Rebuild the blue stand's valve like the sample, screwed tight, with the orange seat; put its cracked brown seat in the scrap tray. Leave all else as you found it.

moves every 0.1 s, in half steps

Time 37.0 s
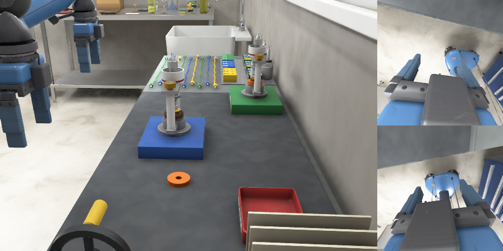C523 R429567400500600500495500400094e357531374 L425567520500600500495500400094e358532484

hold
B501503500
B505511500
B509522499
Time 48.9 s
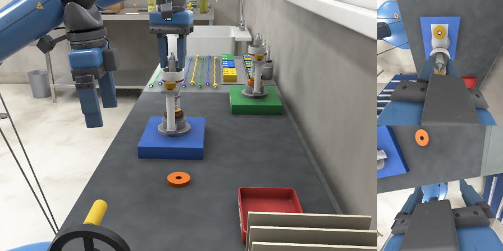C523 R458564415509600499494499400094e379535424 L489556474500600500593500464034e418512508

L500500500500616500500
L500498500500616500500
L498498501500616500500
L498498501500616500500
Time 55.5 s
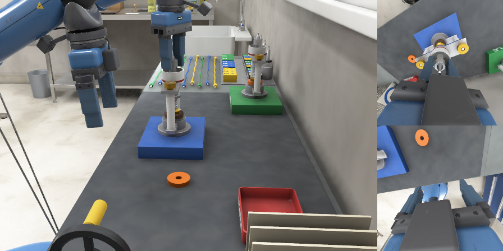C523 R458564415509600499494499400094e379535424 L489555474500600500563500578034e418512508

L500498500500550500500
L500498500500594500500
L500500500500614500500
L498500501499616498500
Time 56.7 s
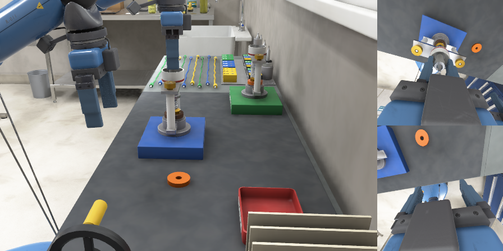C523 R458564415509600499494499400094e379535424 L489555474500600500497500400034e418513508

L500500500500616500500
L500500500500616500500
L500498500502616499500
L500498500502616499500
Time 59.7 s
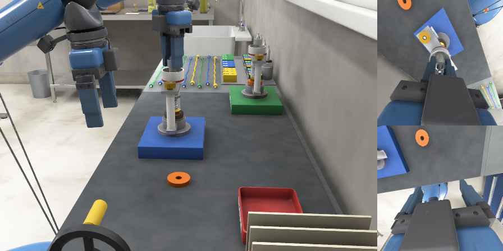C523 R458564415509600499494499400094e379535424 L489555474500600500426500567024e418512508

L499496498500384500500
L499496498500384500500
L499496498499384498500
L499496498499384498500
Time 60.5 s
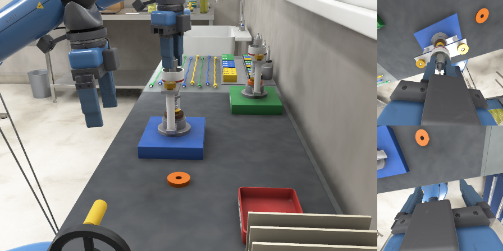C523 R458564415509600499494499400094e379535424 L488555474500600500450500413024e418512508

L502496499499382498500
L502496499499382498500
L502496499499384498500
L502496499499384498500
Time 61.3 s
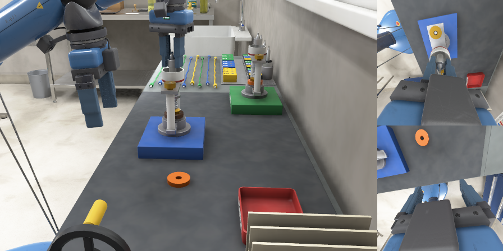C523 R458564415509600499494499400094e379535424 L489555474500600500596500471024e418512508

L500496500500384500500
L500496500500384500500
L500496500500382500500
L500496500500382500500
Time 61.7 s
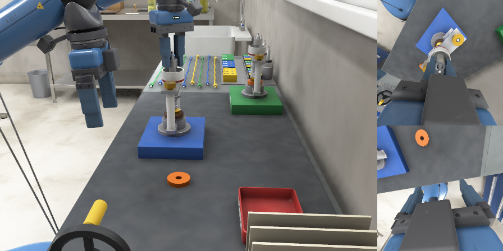C523 R458564415509600499494499400094e379535424 L489555474500600500582500557024e418512508

L500496500500410500500
L500496500500458500500
hold
hold
L500500500
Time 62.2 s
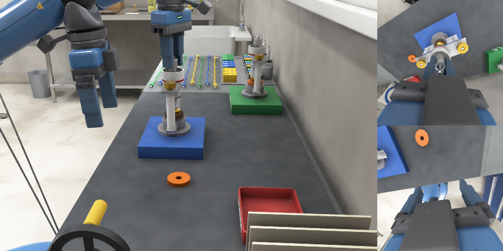C523 R458564415509600499494499400094e379535424 L489555474500600500562500579024e418512508

hold
hold
hold
L500498500500500500510
hold
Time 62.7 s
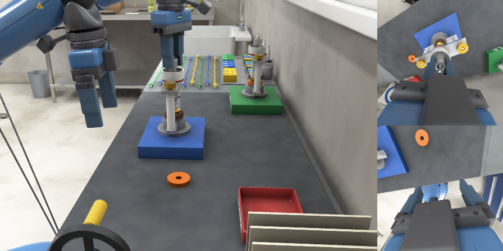C523 R458564415509600499494499400094e379535424 L489555474500600500562500579024e418512508

hold
L498500501
L498500501500504500500
L498500501500540500500
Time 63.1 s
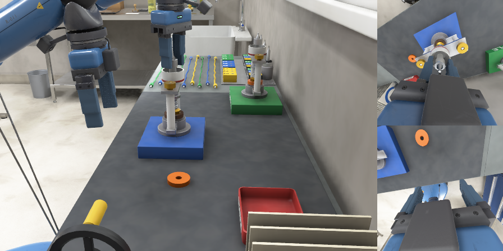C523 R458564415509600499494499400094e379535424 L489555474500600500563500578034e418512508

L500502500500584500500
L500502500500608500500
L500500500500612500500
L500498500500612500500
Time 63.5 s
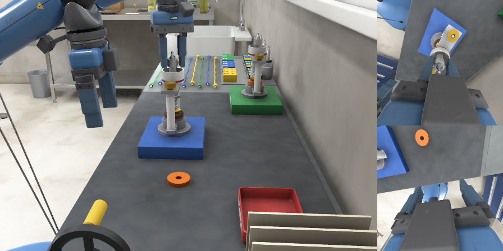C523 R458564415509600499494499400094e379535424 L489555474500600500599500514034e418512508

L500498500500614500500
L498498501500614500500
L498500501500612500500
L500500500500612500500
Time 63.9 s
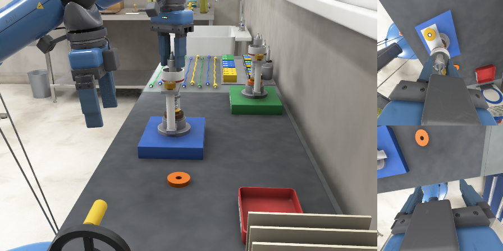C523 R458564415509600499494499400094e379535424 L489555474500600500575500433034e418512508

L500500500500612500500
L500498500500614500500
L500500500500614500500
L500500500500612500500
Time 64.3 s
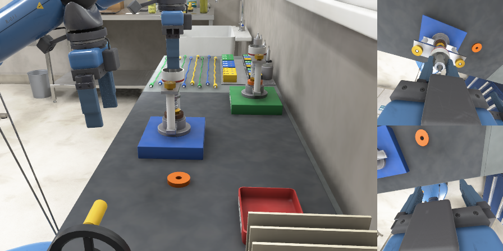C523 R458564415509600499494499400094e379535424 L489555474500600500497500400034e418512508

L498498501500612500500
L498498501499614498500
L500500500499610498500
L500500500502574499500
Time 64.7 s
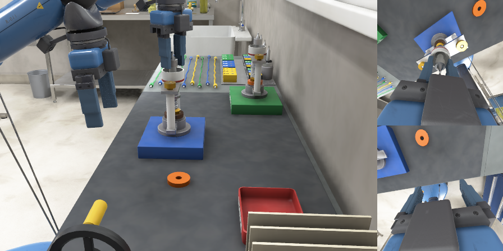C523 R458564415509600499494499400094e379535424 L489555474500600499422500437034e418512508

L499498498502528499500
hold
L498500501
L499500503500500500485
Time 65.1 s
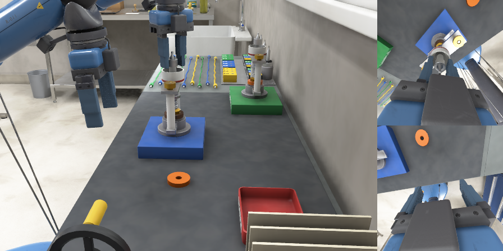C523 R458564415509600499494499400094e379535424 L489555474501600500415500448034e418513508

hold
L500500500
hold
L500500500500496500500
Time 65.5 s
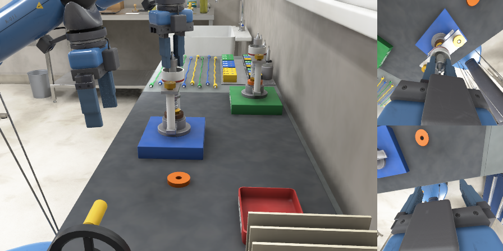C523 R458564415509600499494499400094e379535424 L489555474500600500415500448025e418513508

L500498500500460500500
L500496500500414500491
L500494500500392500500
L500494500498388501500
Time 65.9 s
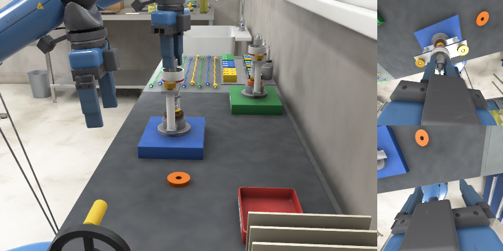C523 R458564415509600499494499400094e379535424 L489555474500600500454500411025e418513508

L500494500498388501500
L500494500500386500500
L500494500500386500500
L500494500498386501500
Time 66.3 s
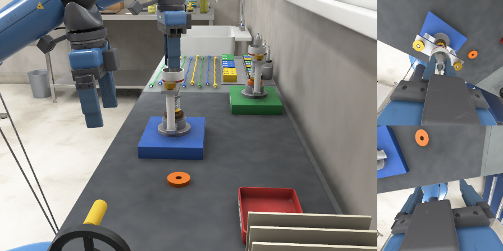C523 R458564415509600499494499400094e379535424 L489555474500600500538500408025e418512507

L500496500500388500500
L500500500500388500500
L500500500499386498500
L500500500499390498500
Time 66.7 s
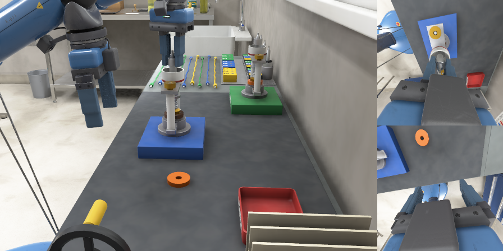C523 R458564415509600499494499400094e379535424 L489554474500600500595500470025e418512508

L500500500500426500500
L500498500500472500500
hold
hold
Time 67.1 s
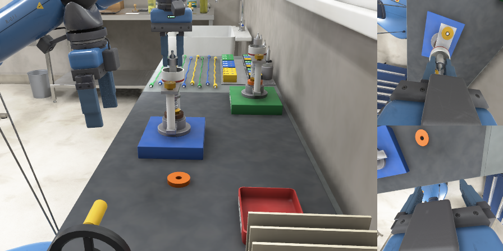C523 R458564415509600499494499400094e379535424 L489554474500600500600500503025e418512508

L498478501
R502498503 L499458505499502498500
R512494523 L497462518499508494500
R524488548501500497500 L491476536496516489500
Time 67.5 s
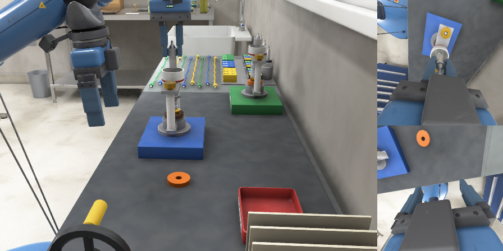C523 R459564417509600499494500400094e380535425 L489548476502600499600498500025e418513508

R537482571 L485484560496528481500
R544476586501500497500 L481486581497538476500
R544476590 L478488592500542477500
R546476589502498499500 L476488596504542479500
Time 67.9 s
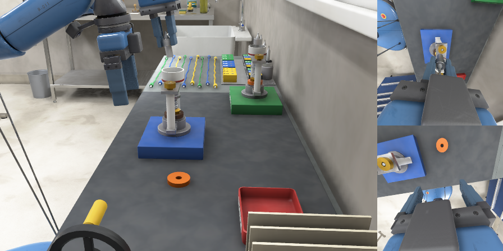C523 R468559435511599499494500400094e388532430 L484545492518598494595481474025e407524519

R545478587503498501500 L475494594510544482500
R545480587503500505500 L474506592514546489500
R545484587501500509500 L473522591517546497500
R544488586500500512500 L473538588518546503500
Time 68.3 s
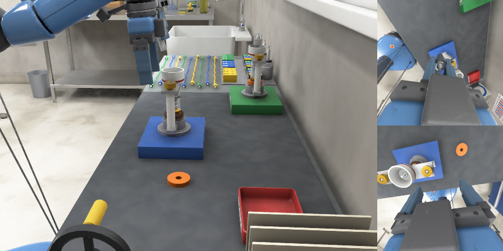C523 R478555454507600500494500400094e401524438 L478546513525597495578477441025e397531528

R542492587500500512500 L475554583516546511500
R539496581500500507500 L473564576516546519500
R532498562 L472572570512546523500
R522500541501500502500 L473574565508546525500
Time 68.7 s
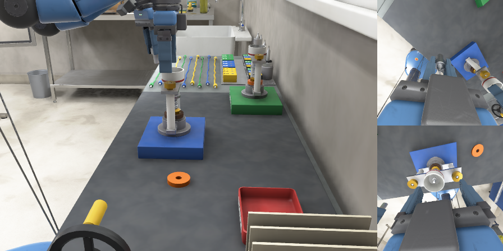C523 R487554472500600499494499400094e413514447 L472560531511599498554493416025e392533534

R510500520 L475572564507544519500
R502498503502500499500 L475572564504544511500
L477572563501544506500
L479570563501544502500
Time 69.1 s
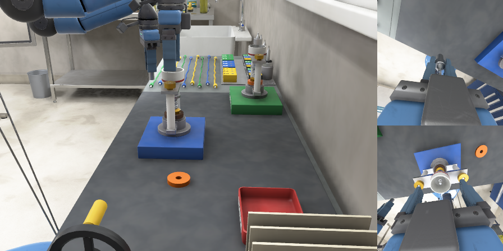C523 R488554474500600500494500400094e415512449 L467577545500600500522500403025e389534538

L480570561502542499500
L483570554502536499500
L491564536500524500500
L495556515500512500500
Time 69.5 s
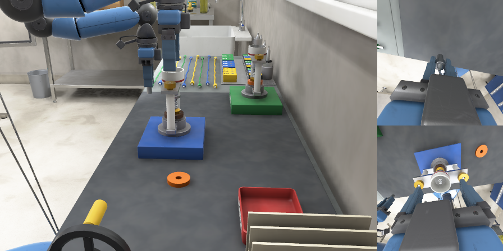C523 R488554475500600500494500400094e414512449 L464593557499600499496499400025e386535540

L498538504
R499500498 L500522500
L499510498
hold
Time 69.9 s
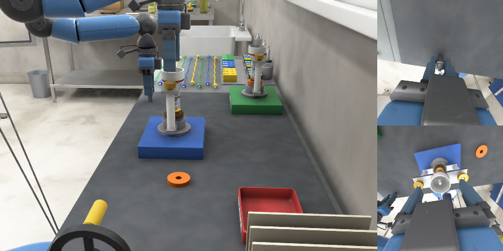C523 R488554474500600500494500400094e414512449 L464599557500600500494500400025e386535541

hold
hold
R500514500500500500478 L500500500500500500519
R500526500
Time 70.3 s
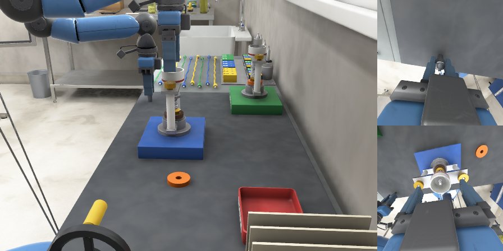C523 R488556474500600500494500400094e414512449 L463599557500600500494500400025e386535541

R500524500
R500518500
R500510500
hold
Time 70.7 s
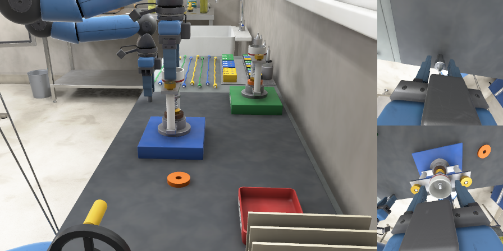C523 R488560474500600500494500400072e414513448 L464600557500600500494500400044e386535541

hold
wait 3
R500500500500502500478
hold
R500498500500500500500
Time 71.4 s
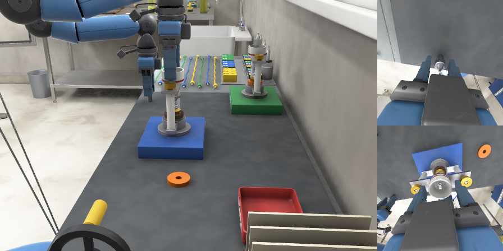C523 R488560474500600500493500400072e414513448 L464600557500600500494500400044e386535541

hold
hold
hold
R499496498 L499494498
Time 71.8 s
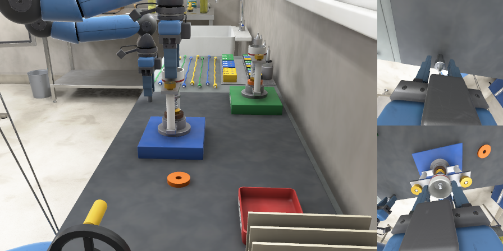C523 R488560474500600500494500400055e414513448 L464599557500600500494500400044e386535541

R499474498 L501474497500504500500
R499454498500500500492 L502452492500512500500
R496454493 L507448480500530500500
R490466480 L512454465500550500500
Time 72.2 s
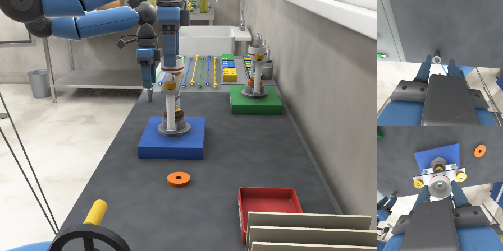C523 R488551473500600500494500400055e414512448 L465590554500600500477500403044e386535540

R482482457501500495500 L519456449500570500500
R476494435505500488500 L523454440500584500500
R467500417504500484500 L525452436500588500500
R464500408503500482500 L524452435500590500500
